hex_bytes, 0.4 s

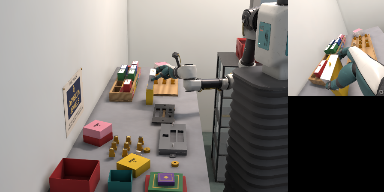R 54 582 1947, -88 44 16, 12 -13 98, 81, tips 15 -2 125, 24 94 125, 6 94 126, -10 43 56, -22 42 51. Base. Camera 738, 0 34 94, 100 0 0

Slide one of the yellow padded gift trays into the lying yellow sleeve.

7C680889487D67A86E4FE800800800800800800800800800800800800800800800800800800
